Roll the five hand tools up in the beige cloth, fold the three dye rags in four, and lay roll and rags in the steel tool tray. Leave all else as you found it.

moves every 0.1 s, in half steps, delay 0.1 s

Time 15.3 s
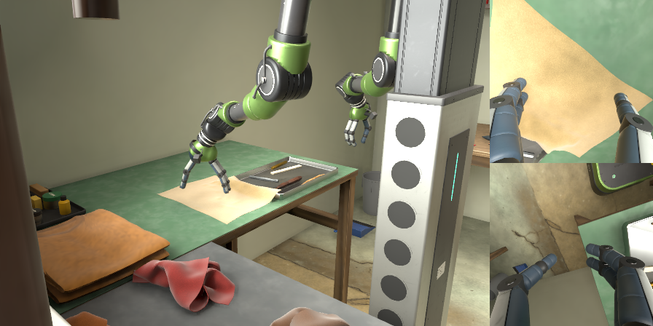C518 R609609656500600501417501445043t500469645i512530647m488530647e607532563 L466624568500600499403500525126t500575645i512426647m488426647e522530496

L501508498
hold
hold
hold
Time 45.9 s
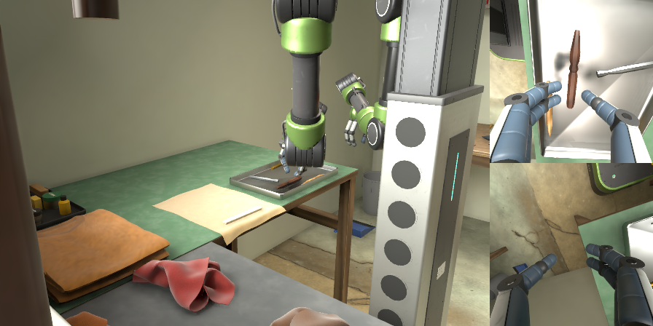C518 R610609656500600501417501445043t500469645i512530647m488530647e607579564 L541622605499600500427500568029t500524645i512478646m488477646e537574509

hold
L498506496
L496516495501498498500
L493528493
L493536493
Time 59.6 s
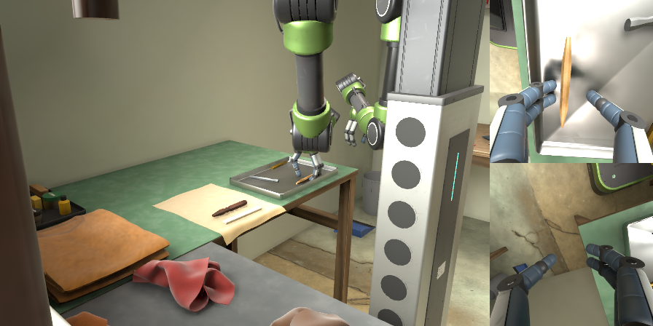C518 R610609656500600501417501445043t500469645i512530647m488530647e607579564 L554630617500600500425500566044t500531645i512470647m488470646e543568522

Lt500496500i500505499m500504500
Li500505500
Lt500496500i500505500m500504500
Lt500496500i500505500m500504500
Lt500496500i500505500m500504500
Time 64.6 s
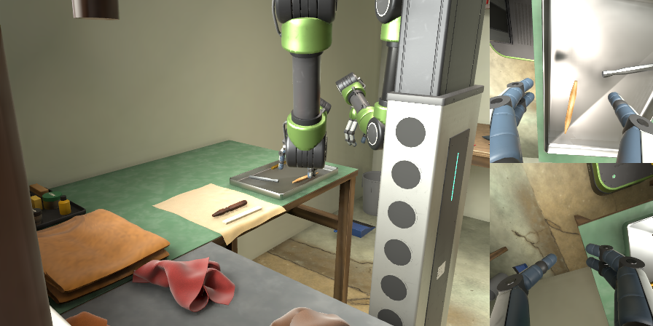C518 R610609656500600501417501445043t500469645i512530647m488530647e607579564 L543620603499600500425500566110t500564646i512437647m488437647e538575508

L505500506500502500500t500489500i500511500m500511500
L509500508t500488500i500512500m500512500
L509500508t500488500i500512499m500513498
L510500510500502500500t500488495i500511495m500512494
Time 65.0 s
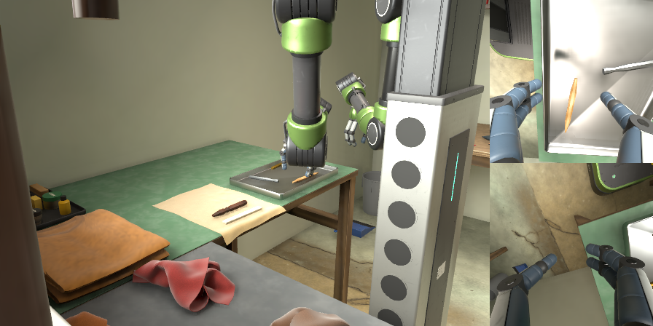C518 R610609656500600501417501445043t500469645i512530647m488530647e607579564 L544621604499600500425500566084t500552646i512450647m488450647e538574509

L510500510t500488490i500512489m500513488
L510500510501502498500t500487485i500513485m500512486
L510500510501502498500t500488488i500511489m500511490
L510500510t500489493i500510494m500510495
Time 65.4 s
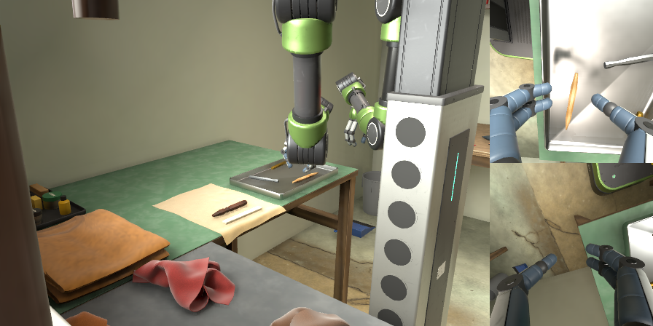C518 R610609656500600501417501445043t500469645i512530647m488530647e607579564 L546621606500600500426500567050t500535634i512467634m488468633e539574511

L509500511500504500500t500490498i500510499m500510499
L509500511t500494500i500506500m500505500
L509500511t500495500i500505500m500504500
L510500510t500497499i500502499m500502499
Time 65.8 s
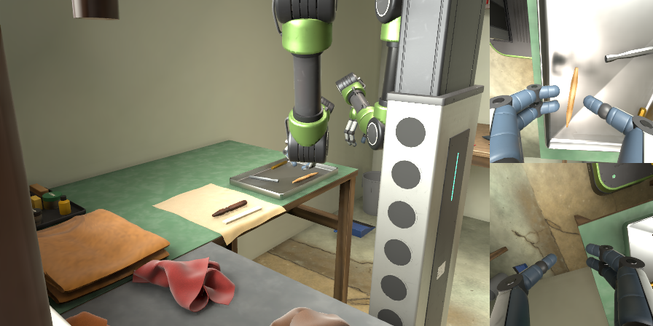C518 R610609656500600501417501445043t500469645i512530647m488530647e607579564 L547621608500600500427500569030t500524630i512477631m488477631e540573513

L510500510502502501500t500499500m500501500
L510500510t500499500i500501500m500501500
L510500510501502498500
L510500510501502498500
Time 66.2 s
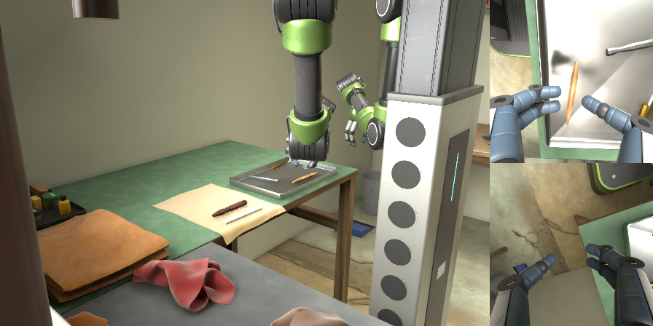C518 R610609656500600501417501445043t500469645i512530647m488530647e607579564 L549621610499600500428500569027t500522630i512479630m488479631e540572514

L510500510
L510502510500502500500
L510502510500502500500
L509500511500504500500
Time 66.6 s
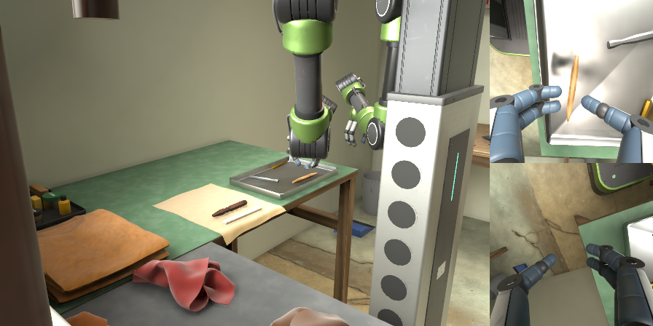C518 R610609656500600501417501445043t500469645i512530647m488530647e607579564 L551622612500600500429500570026t500522630i512479631m488479631e541571516

L509500511
L509500511
L509500508
L508500506500502500500
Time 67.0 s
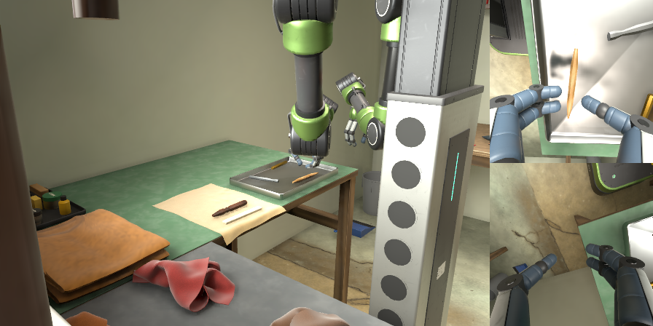C518 R610609656500600501417501445043t500469645i512530647m488530647e607579564 L552622615500600500430500571026t500522630i512479631m488479631e542570519

L507498505
L505498503
hold
hold
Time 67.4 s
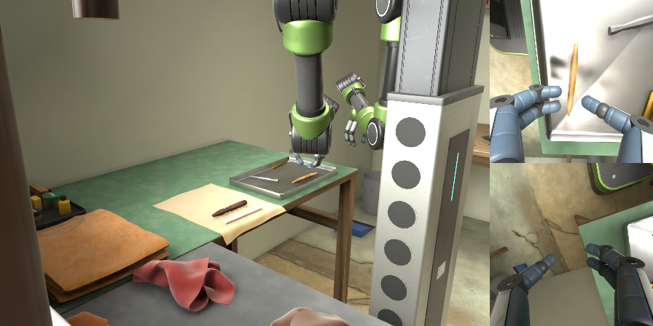C518 R610609656500600501417501445043t500469645i512530647m488530647e607579564 L553622616500600500430500572026t500522630i512479631m488479631e543569520

hold
L499504497
L498512499
L498526499
L499536502
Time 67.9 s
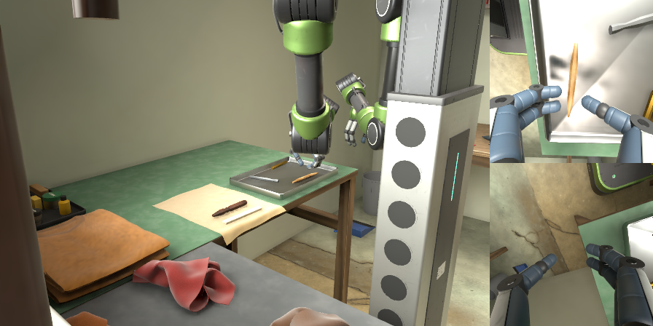C518 R610609656500600501417501445043t500469645i512530647m488530647e607579564 L553623616500600500430500572026t500522630i512479631m488479631e543569520

L499542502
L500544500
L498538499503500499500
L498528499
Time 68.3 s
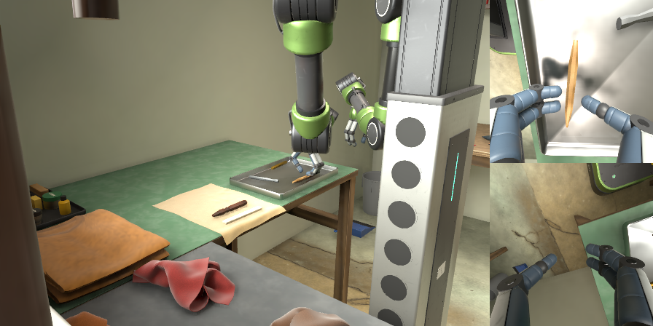C518 R610609656500600501417501445043t500469645i512530647m488530647e607579564 L553630617500600500430500572026t500522630i512479631m488479631e543569521

L499516497
hold
hold
hold
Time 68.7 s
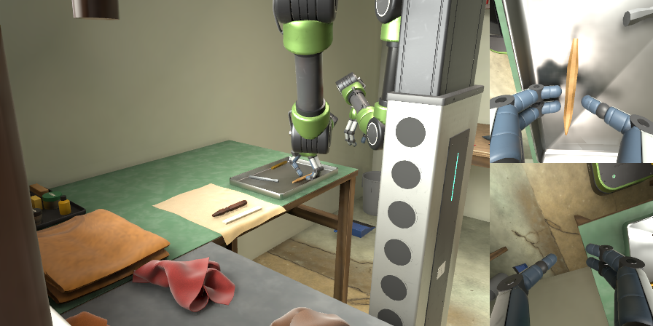C518 R610609656500600501417501445043t500469645i512530647m488530647e607579564 L553633617500600501430500572026t500522630i512479631m488479631e543569521

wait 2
L499500497
hold
L499502497
hold
L501502498
L500502500
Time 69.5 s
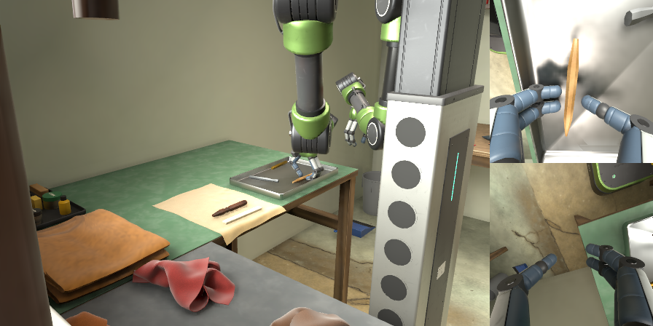C518 R610609656500600501417501445043t500469645i512530647m488530647e607579564 L553634616500600501430500572026t500522630i512479631m488479631e543569520

hold
L499502497
L499500497
hold
hold
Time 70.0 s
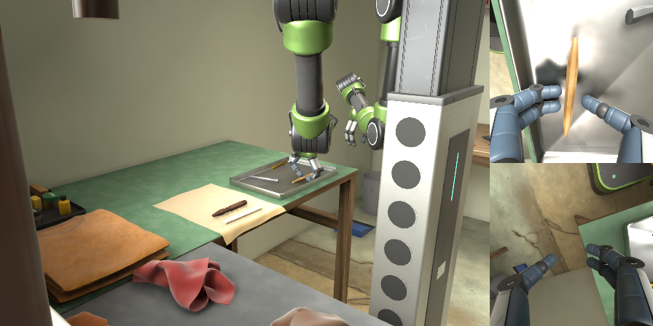C518 R610609656500600501417501445043t500469645i512530647m488530647e607579564 L553634617500600501430500572026t500522629i512479631m488479631e543569521

Lt500495500i500505500m500505500
hold
Lt500495500i500505500m500505500
Lt500495500i500505500m500505500
Lt500495500i500505500m500505500
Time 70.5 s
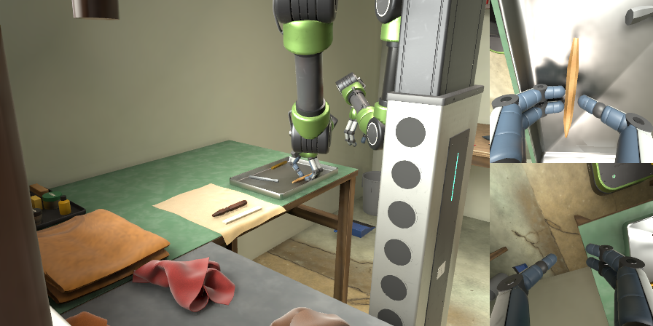C518 R610609656500600501417501445043t500469645i512530647m488530647e607579564 L553634617500600501430500572016t500517629i512484631m488484631e543569521

Lt500495500i500505500m500505500
Lt500499500i500501500m500501500
Lt500498499i500502499m500501499
L501502498t500497498i500503498m500502498
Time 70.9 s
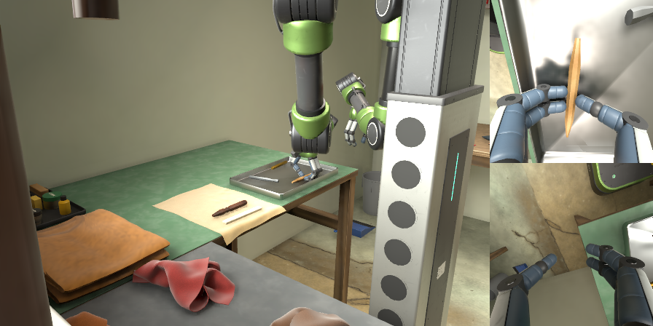C518 R610609656500600501417501445043t500469645i512530647m488530647e607579564 L553634617500600501430500572010t500514630i512487632m488487631e543569521

hold
Lt500496498m500503498
Lm500503499
hold
L499500497
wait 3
L499502497
hold
hold
L499500497
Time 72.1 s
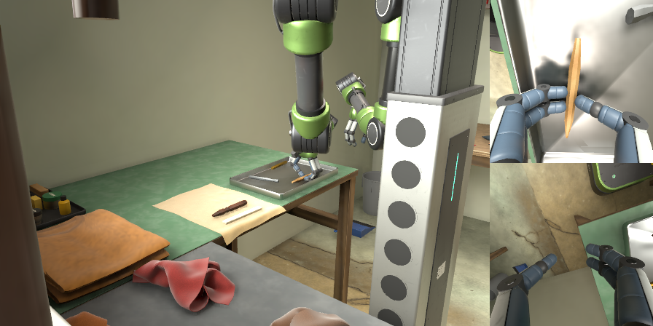C518 R610609656500600501417501445043t500469645i512530647m488530647e607579564 L553635617500600501430500572009t500513629i512487631m488487631e543569521

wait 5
L499492497
L499486497
L501478498
L501474498
L501474498
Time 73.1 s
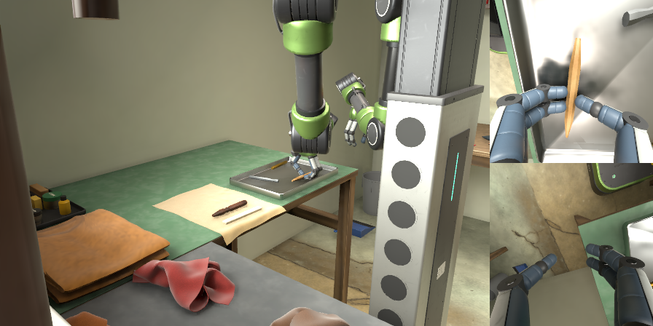C518 R610609656500600501417501445043t500469645i512530647m488530647e607579564 L553633617500600501430500572009t500513629i512487631m488487631e543569520

L499476497
L499482497
hold
hold
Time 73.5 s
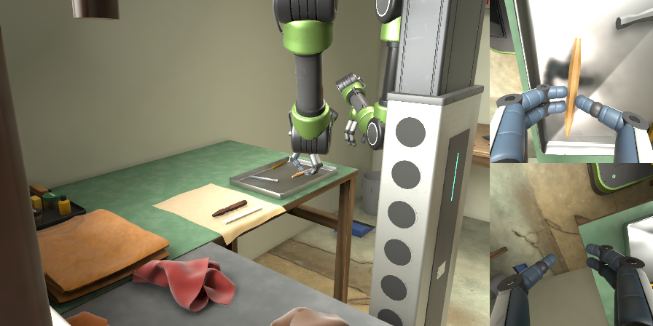C518 R610609656500600501417501445043t500469645i512530647m488530647e607579564 L553629617500600501430500572009t500513629i512487631m488487631e542569520

hold
hold
L498490496
L494482491499500502500
L486474478
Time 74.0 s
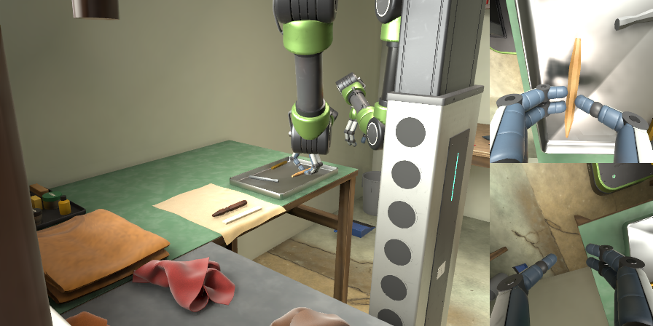C518 R610609656500600501417501445043t500469645i512530647m488530647e607579564 L553628616500600501430500572009t500513629i512487631m488487631e542569520

L477472467
L467476453
L456486443
L452494436
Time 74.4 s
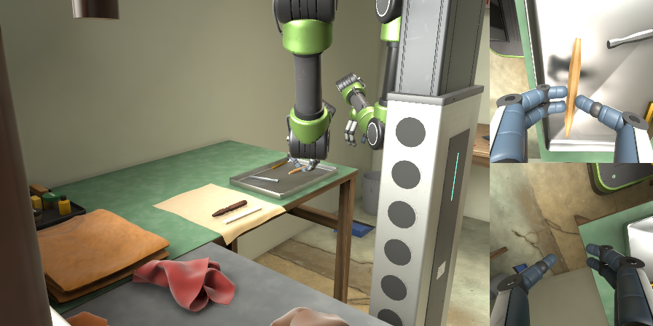C518 R610609656500600501417501445043t500469645i512530647m488530647e607579564 L549624611500600500430500572009t500513629i512487631m488487631e541571516

L450498434498498499500
L450498434
L450498434
L449500433
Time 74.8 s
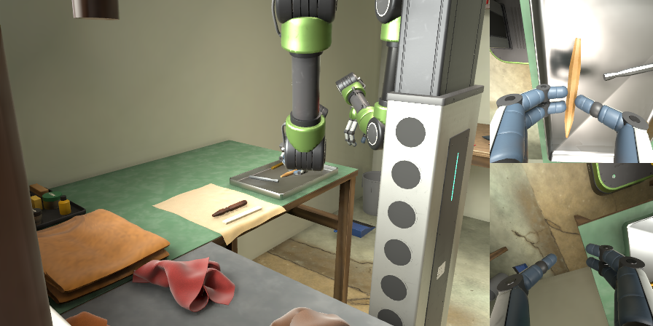C518 R610609656500600501417501445043t500469645i512530647m488530647e607579564 L541624601500600500430500571009t500513629i512487631m488487631e537575505

L449500433
L449500433
L449498433
L449498433
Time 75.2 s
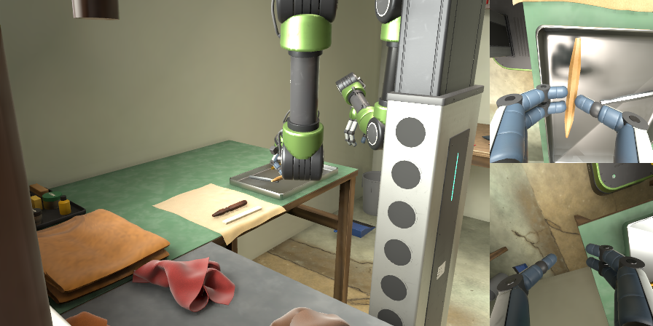C518 R610609656500600501417501445043t500469645i512530647m488530647e607579564 L532624590500600500430501571009t500513629i512487631m488487631e533578494

L449498433
L449500433502498501500
L449500436
L450500434
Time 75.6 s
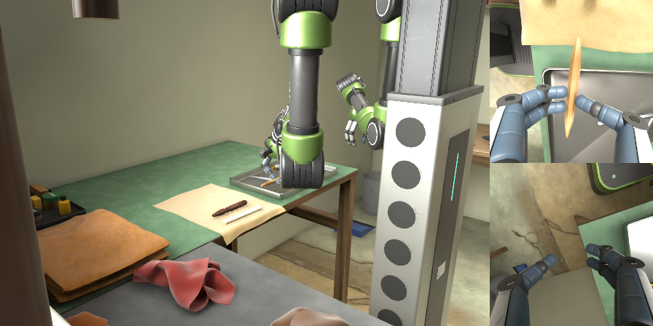C518 R610609656500600501417501445043t500469645i512530647m488530647e607579564 L523624580500600500429500571009t500513629i512487631m488487631e531579483

L450498434
L449498433
L449498433
L449500433
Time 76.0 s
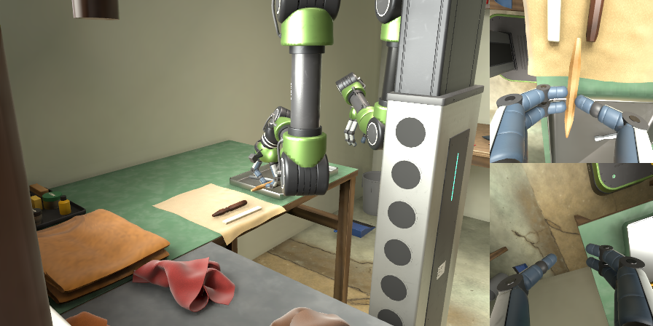C518 R610609656500600501417501445043t500469645i512530647m488530647e607579564 L515624569500600500429500570009t500513629i512487631m488487631e531579472

L450500434
L450500434499498502500
L450500434
L450500434
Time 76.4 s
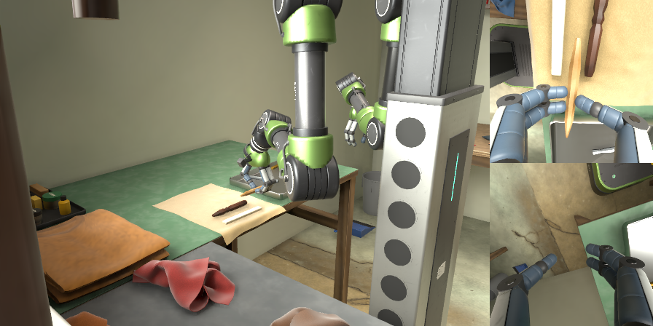C518 R609609656500600501417501445043t500469645i512530647m488530647e607579564 L506624559500600500429500570009t500513629i512487631m488487631e534578463

L450502434
L452510436
L453518438
L460530448
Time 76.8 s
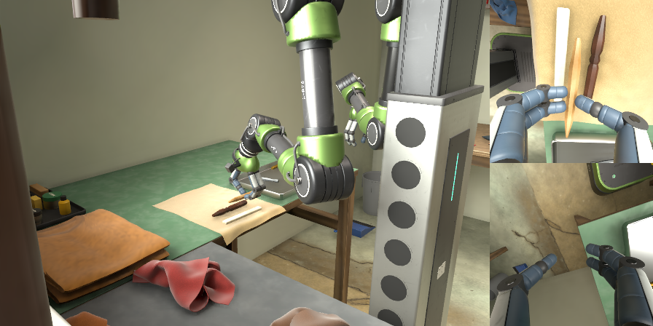C518 R609609656500600501417501445043t500469645i512530647m488530647e607579564 L498625548500600500428500570009t500513629i512487631m488487631e539576456

L470538460
L483538476
L491532484
L497520493
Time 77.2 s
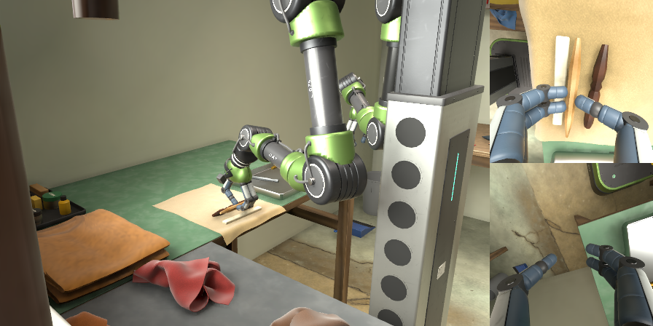C518 R609609655500600501417501445043t500469645i512530647m488530647e607579564 L493631542500600500428500570009t500513629i512487631m488487631e544575453

hold
hold
Lt500497499i500504498m500504498
hold
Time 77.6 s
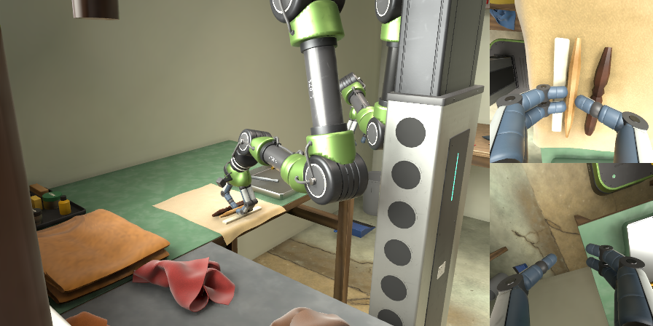C518 R609609655500600501417501445043t500469645i512530647m488530647e607579564 L493633542500600500428500570009t500513629i512487631m488487631e544575452

hold
hold
hold
hold
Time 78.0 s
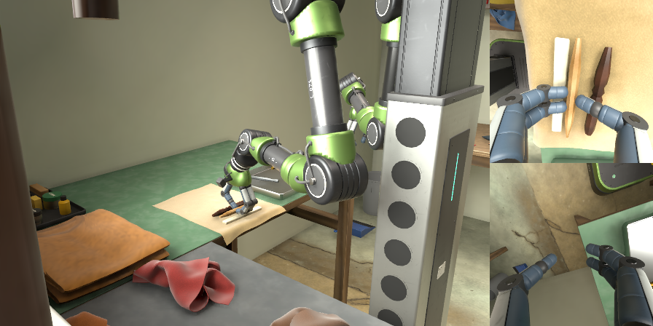C518 R609609655500600501417501445043t500469645i512530647m488530647e607579564 L493633542500600500428500570009t500514630i512487631m488487630e544575452

L502498501
hold
hold
L501500498
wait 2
Lt500498499i500501499m500501499
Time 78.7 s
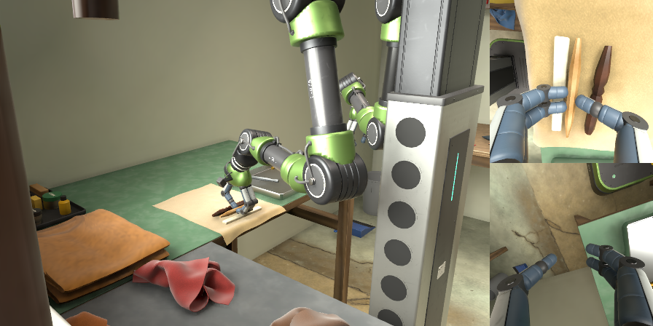C518 R609609655500600501417501445043t500469645i512530647m488530647e607579564 L493633542500600500428500570009t500514630i512487631m488487630e544575453

Lt500500499i500501500m500501500
Lt500502500i500498500m500498500
Lt500503500i500497500m500497500
Lt500504500i500496500m500496500
Li500496500
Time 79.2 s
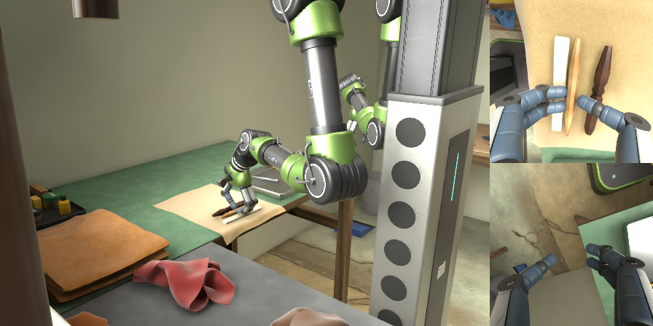C518 R609609656500600501417501445043t500469645i512530647m488530647e607579564 L493633542500600500428500570014t500516630i512485631m488485630e544575452

Lm500498500
hold
Lm500499500
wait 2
L499488497
L499474497501500498500
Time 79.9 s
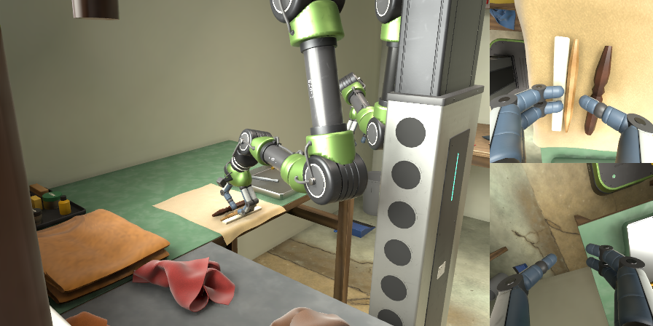C518 R609609655500600501417501445043t500469645i512530647m488530647e607579564 L493633542500600500428500570020t500519630i512482631m488482631e544575452

L501456496
L501444496
L502446494
L501454496
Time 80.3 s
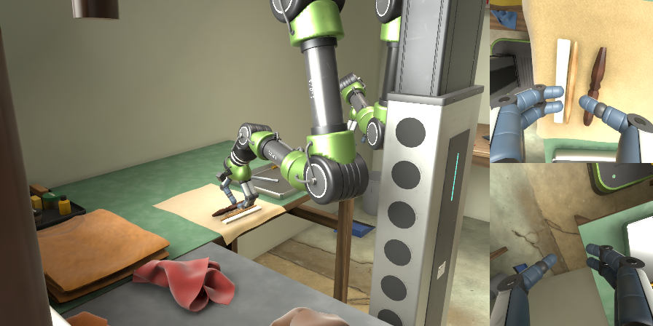C518 R609609656500600501417501445043t500469645i512530647m488530647e607579564 L493627542500600500428500570020t500519630i512482631m488482631e545575452

L501472496
hold
hold
hold
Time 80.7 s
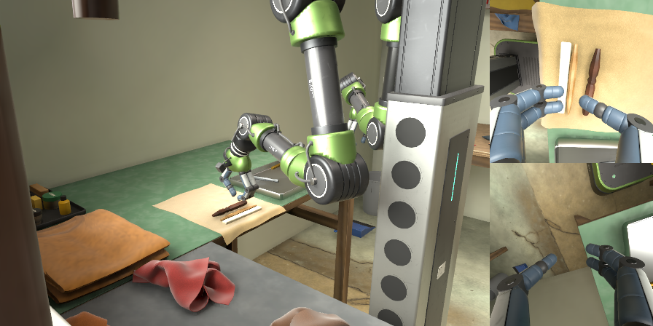C518 R609609655500600501417501445043t500469645i512530647m488530647e607579564 L493621541500600500428500570020t500519630i512482631m488482631e545575452

hold
Lt500503502i500498502m500498502
Lt500515511i500487511m500486511
Lt500535517i500466517m500466517
Lt500547514i500457514m500457514
Lt500540505i500462505m500462505
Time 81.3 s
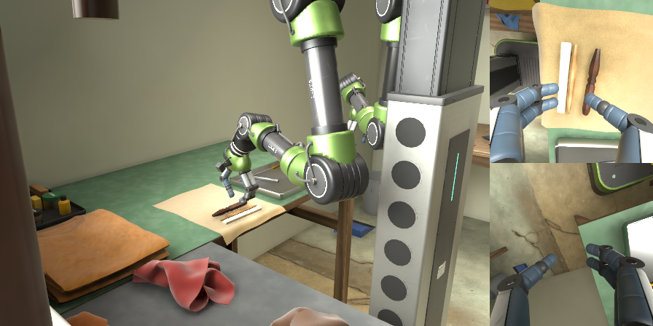C518 R609609655500600501417501445043t500469645i512530647m488530647e607579564 L493621541500600500428500570049t500534641i512468642m488468642e545575453

hold
Lt500510498i500487498m500487498
Lm500493499
hold
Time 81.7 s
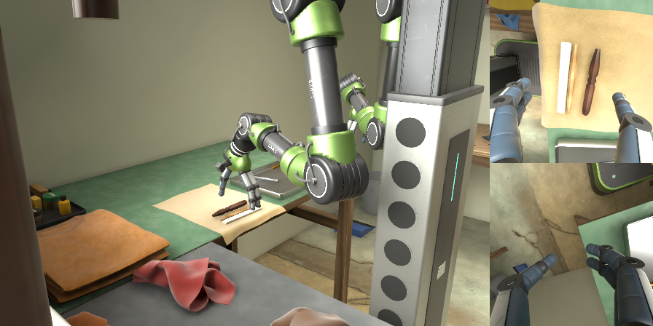C518 R609609655500600501417501445043t500469645i512530647m488530647e607579564 L493621541500600500428500570126t500574646i512430647m488430647e545575453

R498498499t500491500i500509500m500509500 L501498498502498501500t500492500i500509500m500509500
R494500498t500483500i500517500m500517500 L501498496503492499500t500488500i500512500m500512500
R486500500500498500500t500476500i500524500m500524500 L500496493504484501500i500511499m500511499
R477502499500496500500t500474500i500527500m500527500 L499496487507472500500t500490499i500510499m500510499
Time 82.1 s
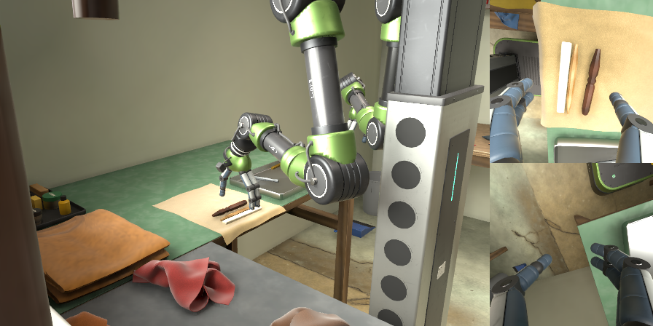C518 R609609656500600501417501445065t500458646i512541647m488541647e607579564 L493621541500600501427500568112t500566646i512437647m488437647e545575452

R468502500500494500500t500478500i500520500m500520500 L500496483509464501500t500490500i500511500m500511500
R463502501500494500500t500486499i500515499m500515499 L501496481510458500500t500489500i500512500m500512500
R460500502500494500500 L502494480512456501500t500489500i500512500m500512500
R460502502500494500500t500497500 L501494481512454501500t500489500i500512500m500512500
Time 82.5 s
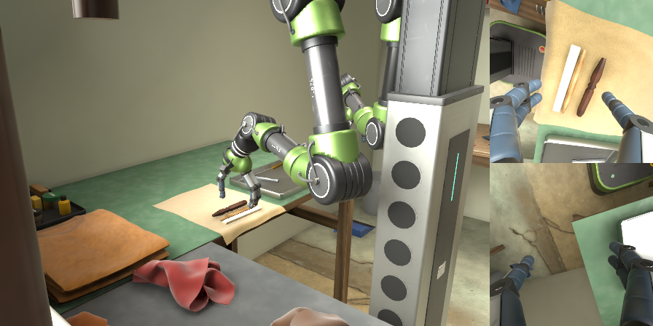C518 R604610656501600500418501442115t500433645i512565647m488565647e606579565 L493621539500600506415497552087t500554646i512450647m488450647e546574449

R460502502500494500500 L500494478512454501500t500489500i500512500m500512500
R460502502500494500500 L499494480512454501500t500489500i500512500m500512500
R458502501501494503500 L499494480512454501500t500489500i500505500m500505500
R458502501501494503500 L499496480510454500500t500495500i500505500m500505500
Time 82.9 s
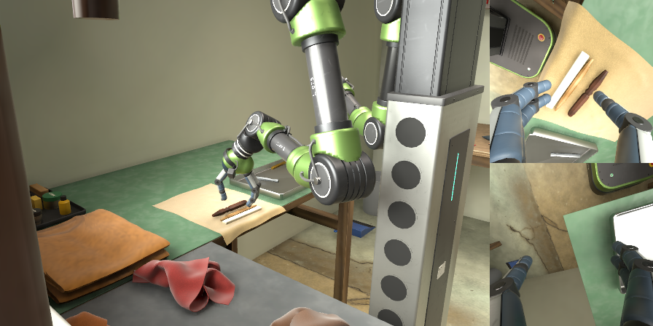C518 R597610656501600500420501439120t500431645i512568646m488568646e606579566 L493620536497599512404494527060t500541646i512464647m488463647e546572446

R458502501499494502500 L502496480510454500500t500495500i500504500m500504500
R460502502500494500500 L501494481512454501500t500498499i500503500m500502500
R460502502500494500500 L501494481512454501500t500494498i500505499m500504499
R460502502500492500500 L499494480512454501500t500498500i500502500m500502500
